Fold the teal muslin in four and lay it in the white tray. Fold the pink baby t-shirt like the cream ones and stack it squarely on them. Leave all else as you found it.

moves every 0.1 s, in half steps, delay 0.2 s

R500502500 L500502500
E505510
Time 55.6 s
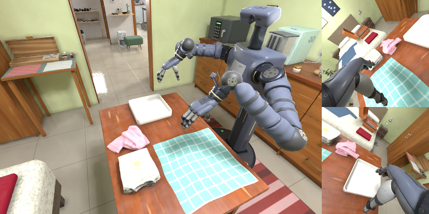C537 R513609462500600500402500482096t515488623i521606624m504606625r487607622l472604602e539588544 L539615374500600500598500518096t515512623i521394624m504394625r488393622l472396602e621612345

E518535
E534567
E546590
E547594
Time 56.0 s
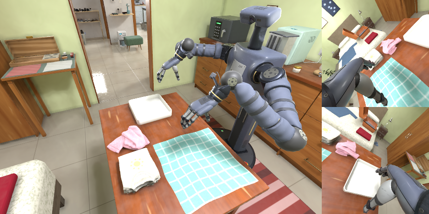C537 R513609462500600500402500482096t515488623i521606624m504606625r487607622l472604602e539588544 L539615374500600500598500518096t515512623i521394624m504394625r488393622l472396602e621612345

E538574
hold
hold
hold
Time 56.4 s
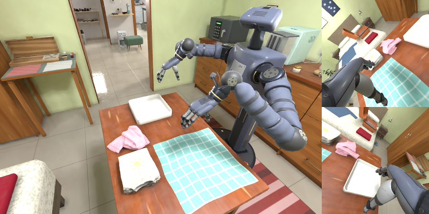C537 R513609462500600500402500482096t515488623i521606624m504606625r487607622l472604602e539588544 L539615374500600500598500518096t515512623i521394624m504394625r488393622l472396602e621612345

hold
hold
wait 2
B500500503
B500500513
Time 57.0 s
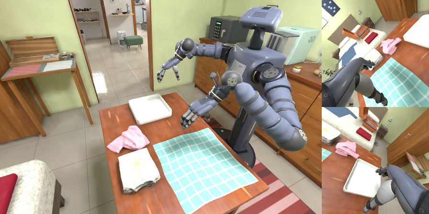C537 R513609462500600500402500482096t515488623i521606624m504606625r487607622l472604602e539588544 L539615374500600500598500518096t515512623i521394624m504394625r488393622l472396602e621612345

B500500529
R502502497 L502502497 B500500545
L504502495 B500500557
L505502497 B500500566
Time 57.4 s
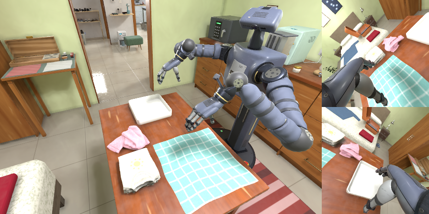C537 R515609452500600500403500475096t515488623i521606624m504606625r487607622l472604602e535588535 L547615367500600500597500525096t515512623i521394624m504394625r488393622l472396602e632612344

R501502499 B500500571
B500500572
B500500569
L500504500 B500500562
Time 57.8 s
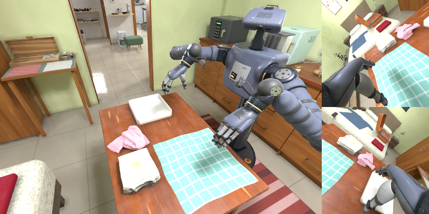C537 R524609425500600500410500455096t515488623i521606624m504606625r487607622l472604602e526588511 L573615348500600500590500544096t515512623i521394624m504394625r488393622l472396602e661612343

B500500552
B500500539
R498502504 B500500524
L497502502
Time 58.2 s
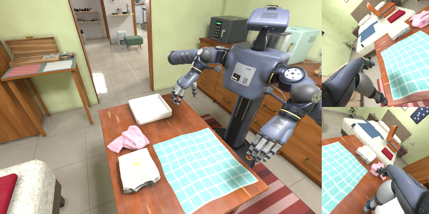C537 R535609406500600500419500442096t515488623i521606624m504606625r487607622l472604602e523588491 L596615338500600500581500558096t515512623i521394624m504394625r487393622l472396602e682612347

R497502504 L495502503
hold
hold
hold
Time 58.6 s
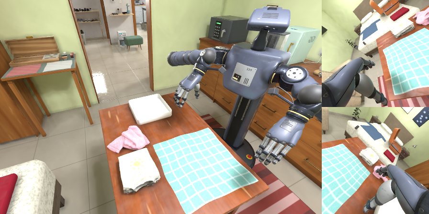C537 R535609405500600500420500441096t515488623i521606624m504606625r487607622l472604602e523588489 L597615337500600500580500559096t515512623i521394624m504394625r488393622l472396602e684612347

hold
E487498
E461492
E431485
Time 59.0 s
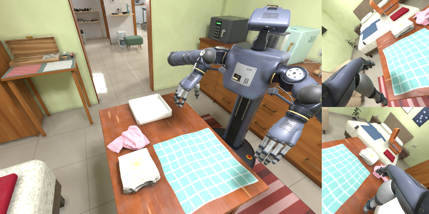C537 R535609405500600500420500441096t515488623i521606624m504606625r487607622l472604602e523588489 L597615337500600500581500559096t515512623i521394624m504394625r488393622l472396602e684612347

E412480
E413480
E436486
hold
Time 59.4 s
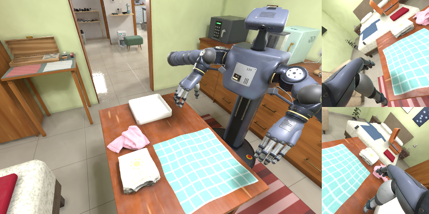C537 R535609405500600500419500441096t515488623i521606624m504606625r487607622l472604602e523588489 L597615337500600500581500559096t515512623i521394624m504394625r488393622l472396602e684612347

hold
hold
hold
hold
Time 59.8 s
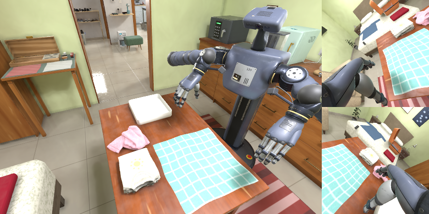C537 R535609405500600500420500441096t515488623i521606624m504606625r487607622l472604602e523588489 L597615337500600500581500559096t515512623i521394624m504394625r488393622l472396602e684612347

hold
R498510499500502500500t500501501i500499501m500498500r500498500l500499501 L490508497500502500500t500499500i500501500m500502500r500502500l500501501
R498520496500504500500t500510501i500490501m500490500r500490500l500493504 L477516494500504500500t500490501i500510501m500510500r500510500l500507504
R497532493500506500500t500512501i500487501m500488500r500488500l500492504 L465524487500504500500t500489501i500513501m500512500r500512500l500508504
R496542492500506500500t500515501i500487500m500488500r500488500l501492504 L454530484500506500500t500485501i500514501m500512500r500512500l500508504
R494550491500508500500t500513500i500488500m500488500r500488500l501491504 L450536484500508500500t500487500i500512500m500512500r500512500l501509504
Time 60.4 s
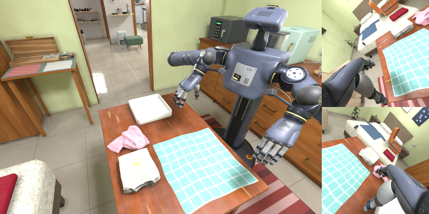C537 R535611404500600500418500442090t515494624i521599625m504600625r488600622l472600605e523589489 L594617336500600500582500558091t515506624i521401625m504400625r488400622l472400605e680614347

R494554491500508500500t500511500i500495500m500488500r500488500l500492503 L448542483499510502500t500488500i500510500m500512500r500512500l501508503
R496556492500508500500t500505500i500495500m500495500r500495500l500491502 L448546483499510502500t500491500i500504500m500503500r500507500l500508502
R496558492500510500500t500501500i500499500r500496500 L453550483500508500500t500498500i500502500m500502500r500502500l500504500
R496558492500510500500t500507500i500495500m500499500 L456550486500508500500t500493500i500504500m500502500r500501500l500503500
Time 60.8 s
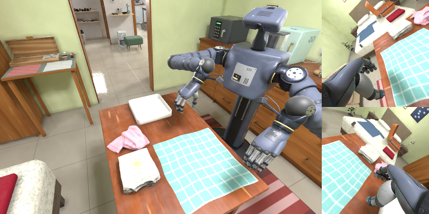C537 R534621402500600500415500447061t515509624i521586625m504585625r488585622l472589609e523594488 L583624332500600500585500553060t515490624i521416626m504415625r488415622l473411609e672619348

R496560492500510500500t500501500i500497500m500497500 L458552487499510502500t501483498i500510499m500507499
R497560493500510500500t500508500i500495500 L462552488499510502500t500497500i500502500m500501500
R497560493500510500500t500498500i501500500e507530490 L465554487499508502500t500506500i500497500m500501500
R498560496500508500500i500501500 L468556489500508500500m500499500
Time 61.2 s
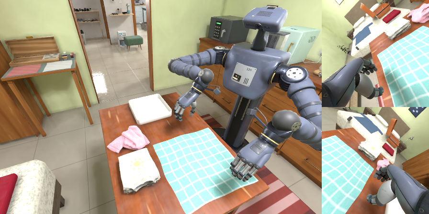C537 R533634401500600500412500453054t515513624i521582625m504583625r488583622l472585609e524600486 L574635329500600500588500547043t516479624i521423625m504419625r488416622l473415609e667623349

R498562496500508500500 L471558492500508500500
R498562496499508502500 L476558492499508502500
R500562497 L480560493
R500556497500504500500 L485556494498504499500
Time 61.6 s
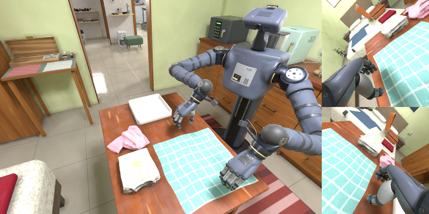C537 R533646399500600500409500459055t515512624i521582625m504582625r488583622l472585609e526607485 L567647327500600501591499541055t515488624i521418625m504418625r488417622l473415609e663627351

R498550499 L485550497
R498538499 L490536497499502502500
R500526500 L496526499
R502512501 L500514500
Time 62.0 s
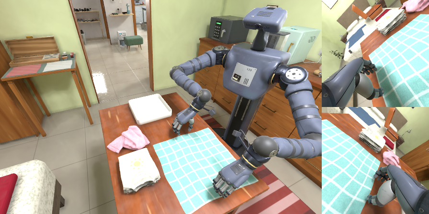C537 R532657399500600500408500461055t515512624i521582625m504582625r488583622l472585609e527612485 L564658325501600500592499539055t515488624i521418625m504418625r488417622l473415609e661631353

L500506500500500500500
R500502500
hold
hold
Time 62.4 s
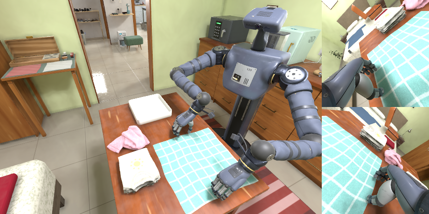C537 R533660399500600500408500461055t515512624i521582625m504582625r488583622l472585609e527612485 L563660325500600500592500538055t515488624i521418625m504418625r488417622l473415609e661632353

R500506500500502500500 L500506500
R500512500 L500510500
R498516499 L500516500
R498516499 L500516500
R500516500 L500514500
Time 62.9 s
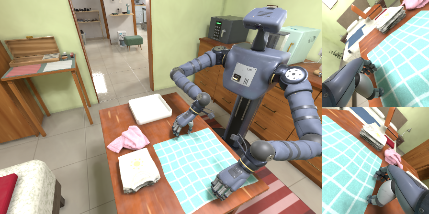C537 R532661399500600500407500462056t515512624i521582625m504582625r488583622l472585609e528613485 L563661325500600500592500538055t515488624i521418625m504418625r488417622l473415609e661632354

R500516500497500500500 L500512500
L500510500
hold
hold
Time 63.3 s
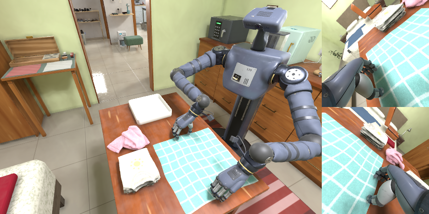C537 R532664399500600499407500462055t515512624i521582625m504582625r488583622l472585609e528615485 L563664325500600500592500538055t515488624i521418625m504418625r488417622l473415609e662633354

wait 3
L500502500
hold
hold
R500504500 L500504500
R500506500 L500506500
R500508500 L500508500
R500510500 L500508500
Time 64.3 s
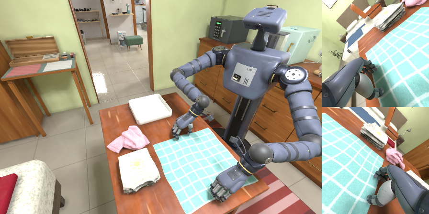C537 R532664399500600499407500462056t515512624i521582625m504582625r488583622l472585609e528615485 L563664325500600500592500538055t515488624i521418625m504418625r488417622l473415609e662633354

R500510500 L500508500
R502510501 L500508500
R502510501 L500508500
R502512501 L500510500
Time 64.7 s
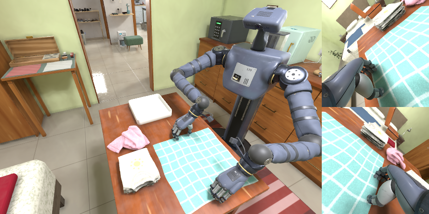C537 R532665398500600499407499462056t515512624i521582625m504582625r488583622l472585609e528615485 L563665325500600500592500538055t515488624i521418625m504418625r488417622l473415609e662633354

R500514500 L500512500
Rt500499500 Lt500501500m500499501
R500512500
hold
hold
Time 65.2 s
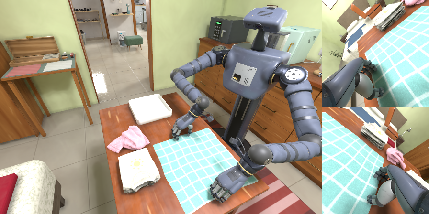C537 R532665398500600499407499462056t515512624i521582625m504582625r488583622l472585609e528615485 L563665325499600499592501538055t515488624i521418625m504418625r488417622l473415609e662634355

R502512501
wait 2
Rt500504500i500496500m500496500r500496500l500497500 Lt500496500i500504500m500504500r500504500l500503500
Rt500505500i500495500m500495500r500495500l500496500 Lt500495500i500505500m500505500r500505500l500504500
Ri500495500r500495500l500496500 Li500505500r500505500l500504500
Rt500505500i500495500m500496500r500495500l500496500 Lt500495500i500505500m500505500r500505500l500504500
R498514499i500495500m500496500r500495500l500496500 Li500505500m500505500r500505500l500504500
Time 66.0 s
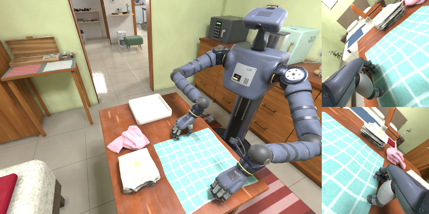C537 R532665399500600499407499462050t515513624i521578625m504579625r488578622l472581609e528615485 L563665325499600499592501538049t515486624i521422625m504422625r488421622l473419609e662634354

Rt500505500i500495500m500496500r500495500l500496500 Lt500496500i500505500r500505500l500504500
Rt501500500i500495500m500496500r500495500l500496500 Lt500496500i500505500m500504500r500505500l500504500
R499512502i500495500m500496501r500495500l500496500 Lt500496500i500505500m500504500r500505500l500504500
Ri500495500m500496501r500495500l500496500 Lt500495500i500505500m500504500r500505500l500504500
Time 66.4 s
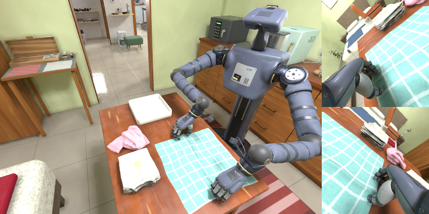C537 R532665398500600499407499462044t514514624i521573625m504574625r488572622l472576609e528615485 L563665325499600500592501538042t515484624i521426625m504427625r488427622l473424609e662634355

R500514500i500495500m500496500r500495500l500496500 Lt500495500i500505500m500504500r500505500l500504500
Ri500495500m500495500r500495500l500495500 L501514498t500495500i500505500m500504500r500505500l500504500
Rt500501500i500494500m500495500r500495500l500495500 Lt500495500i500505500m500504500r500505500l500505500
Ri500494500m500496500r500495500l500495500 Lt500494500i500505500m500504500r500505500l500505500
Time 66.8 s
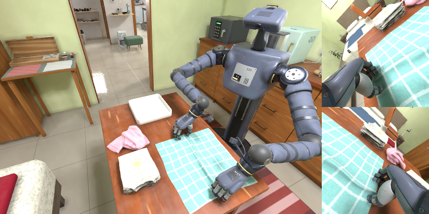C537 R532665399500600499407499462040t515513624i521568626m504569625r488566622l472571609e528615485 L563665325499600500592501538034t515480624i521431625m504432625r488434622l473429609e662634354

Ri500494500m500496500r500495500l500494500 Li500506500m500504500r500505500l500505500
Ri500494499m500496500r500495500l500494500 L498512499t500494500i500506500m500504500r500505500l500505500
Ri500493499m500496500r500494500l500494500 Lt500493500i500506500m500504500r500505500l500505500
Rm500496500r500494500l500494500 Lt500493500i500506500m500504500r500505500l500506500
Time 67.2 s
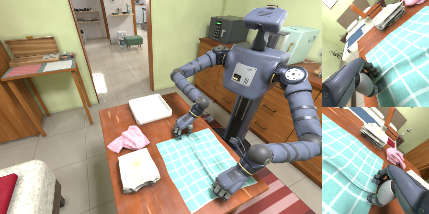C537 R532665398499600498407499462034t515513624i521562626m504563625r488559622l472563610e528615485 L563665325500600500592501538024t515477625i521438626m504437625r488440622l473435609e662634354

Ri500496500m500496500r500494500l500494500 L501514498t501492499i500506499m500505500r500505500l500506500
Ri500496500m500496500r500494500l501494500 Lt501492499i500506499m500505500r500505500l500506500
R500514500i500496500m500496500r500494500l501494500 L500512497t500491499i500506500m500505500r500505500l500506500
Ri500496500m500496500r500495500l500494500 Lm500505500r500505500l500506500
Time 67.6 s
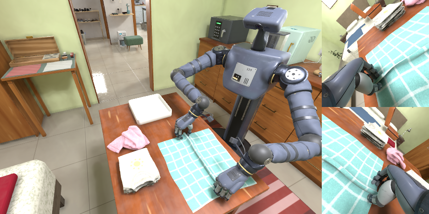C537 R532665399500600499407499462028t515514624i521556625m504558625r488552622l472556610e528615485 L564665325500600500592500538013t515472625i521445625m504443625r488446622l472442610e662634354

Ri500496500m500496500l500495499 Lt500493500i500505500m500505500r500506500l500506500
Ri500496500m500496501 Lt500494500i500505499m500505500l500505500
Ri500495499m500496500 L500512500t500494500m500505500
Rm500496500 Lt500492499m500505500
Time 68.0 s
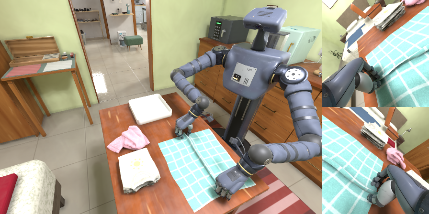C537 R532665398500600499407499462023t515514624i521551625m504553625r488547622l472549609e528615485 L563665325500600500592500538002t515466625i521450626m504449625r488453622l472450610e662634354

Rm500496500 Lt500491499
Rt500504500m500499501 Lt501489497i500504499m500502499
R500516500t501522497i499495498m500499499 Lt503475491i499512495m501506497
R500514500t503535492i499488495m500496497 Lt505463482i498519491m501510494
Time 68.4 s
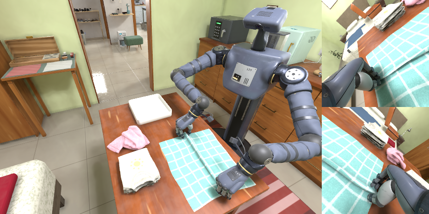C537 R532666399500600499407500462018t515515624i521547624m504547624r488547622l472549609e528615485 L563665325500600500592500538000t515465626i521451625m504451626r488454622l472451610e662634354

Rt504543486i498483492m501493496 Lt505460479i497521489m501512493
Rt504532487i499484491m501492496 Li496521489
Rt504532487m500492497
R497514500t504532486
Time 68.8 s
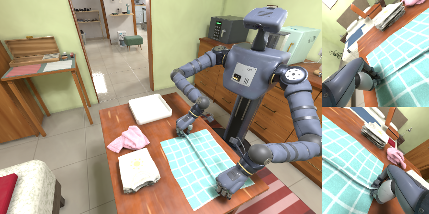C537 R533666399500600499407500462000t515531623i520544623m506546623r488547622l472549609e528615485 L563665325500600500592501538000t515462625i521451625m504451626r488454622l472451610e662634354

Rt503533486
Rm498492496
hold
hold
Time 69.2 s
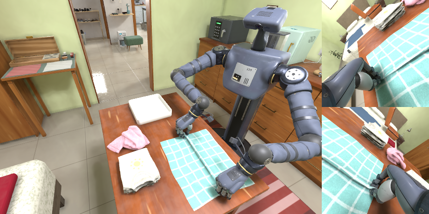C537 R532666399500600499407499462000t516532623i521545624m507545624r488547622l472549609e528615485 L563665325499600500592501538000t515462625i522451625m504451626r488454622l472451610e662634354

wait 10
L500514497
hold
hold
hold
hold
R499508502 L501506498501500498500
R499500502503500500500 L501498498
R499486502t503533485 L500486497501500498500
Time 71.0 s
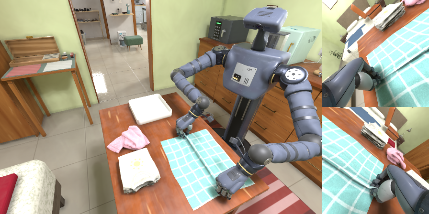C537 R532666399500600499408499462000t516532623i521546624m504545624r488547622l472549609e528615485 L563665325499600500592501538000t515462625i522451625m504451626r488454622l472451610e662634354

R499472502 L500474497
R499462502502500501500 L501464498m501511494
R500460503503500500500 L500460500
R499458502 L500458500
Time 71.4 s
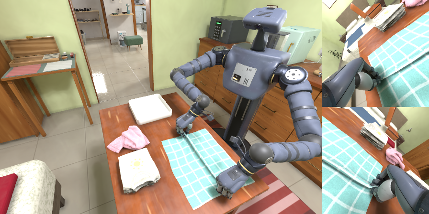C537 R532661399500600500407500462000t517534623i521547625m504543623r488547622l472549609e527612485 L563661325501600500592499538000t515461625i522451625m504452626r488454622l472451610e661632353

R496458502 L498458499
R496456502 L494456501
R495458504 L495456504
R492458504 L493458503
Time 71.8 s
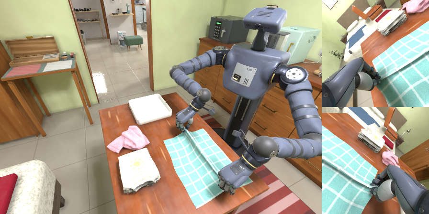C537 R532652399500600501407500462000t517534623i521547625m504543623r488547622l472549609e526607484 L563652325500600500592500538000t515461625i522451625m504452626r488454622l472451610e659628352

R492460504 L492460504
R489462505 L489462505
R488466506 L489464505
R485466507 L485466507
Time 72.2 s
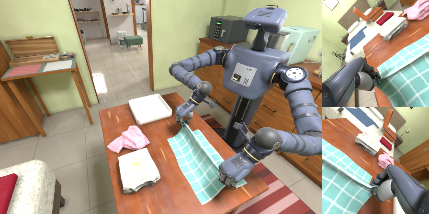C537 R530643400500600501407500462000t517534623i521547625m504543623r488547622l472549609e525602485 L562642326500600500592500538000t515461625i522451625m504452626r488454622l472451610e656625351

R481466509 L481466509
R475466511e495482511 L476466510
R469466512 L472466512
R467470515 L467468515
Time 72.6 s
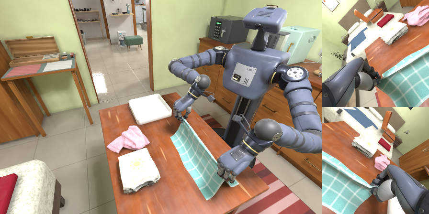C537 R527635401500600501408500462000t517534623i521547625m504543623r488547622l472549609e524598487 L558634327500600500592499538000t515461625i522451625m504452626r488454622l472451610e650621350

R465470514 L465472514
R463476513 L463476513
R463480513 L463480513
R462488515 L463488513
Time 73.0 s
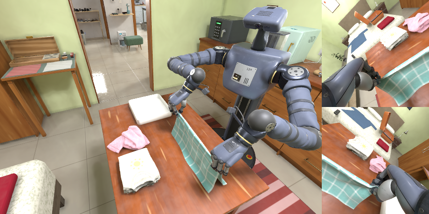C537 R520628404500600501407501462000t517534623i521547625m504543623r488547622l472549609e522595491 L551627330501600500592499538000t515461625i522451625m504452626r488454622l472451610e642617351

R463492513 L463494513
R463496510 L462496512
R460498511 L461498509
R460500511 L461498509
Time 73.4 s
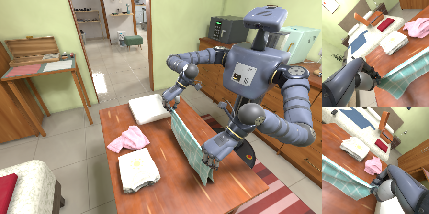C537 R512625407500600501408501462000t517534623i521547625m504543623r488547622l472549609e521594495 L543625333501600501592499538000t515461625i522451625m504452626r488454622l472451610e634614354

R460500511 L461500509
R459500510 L459498510
R457500508 L457500508
R457500508 L455500507
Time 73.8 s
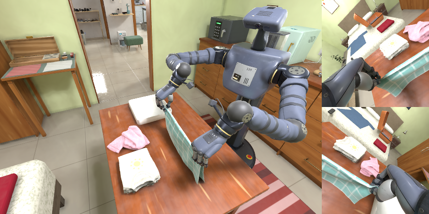C537 R503624409500600501407501462000t517534623i521547625m504543623r488547622l472549609e520593497 L534624335501600501592499538000t515461625i522451625m504452626r488454622l472451610e626611357

R457500508 L457502508
R460500508 L461500506
R465500507 L467500505
R474502506 L475500504
